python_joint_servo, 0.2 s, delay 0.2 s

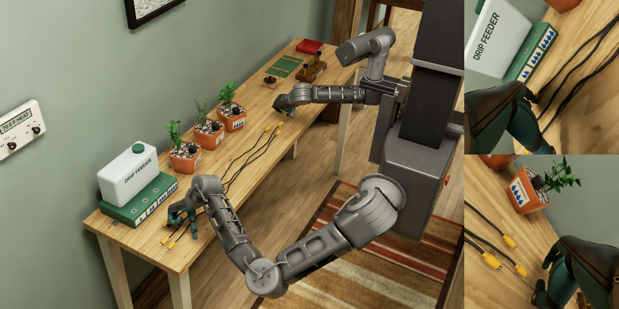R joints 51 58 -55 100 27 -78 37, 607 -411 53, -1 -43 -90, 99 -10 4, 11, tips 17 28 106, 17 66 108, 6 43 74, -10 40 66. L joints 42 42 -40 94 28 -84 18, 613 334 20, -11 35 -93, -99 7 14, 72, tips 15 12 123, 15 -106 124, 6 -44 74, -10 -40 66. Torso joints 305. Base. Camera -135 1182 1239, 42 -66 -63, -85 -53 -2
right.servo_j([0.888, 1.016, -0.964, 1.752, 0.477, -1.366, 0.638])
right.gripper.move(0.011)
right.move_thumb(0.017, 0.028, 0.106)
right.move_index(0.017, 0.066, 0.108)
right.move_middle(0.006, 0.043, 0.074)
right.move_ring(-0.010, 0.040, 0.066)
left.servo_j([0.731, 0.732, -0.690, 1.642, 0.488, -1.475, 0.316])
left.gripper.move(0.072)
left.move_thumb(0.015, 0.012, 0.123)
left.move_index(0.015, -0.106, 0.124)
left.move_middle(0.006, -0.044, 0.074)
left.move_ring(-0.010, -0.040, 0.066)
torso.move(0.305)
base.move(0.000, 0.000, 0.000)

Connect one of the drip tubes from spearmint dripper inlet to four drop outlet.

right.move_middle(0.006, 0.044, 0.074)
left.servo_j([0.756, 0.703, -0.699, 1.596, 0.478, -1.466, 0.302])
left.move_thumb(0.016, 0.011, 0.123)
left.move_middle(0.006, -0.043, 0.074)
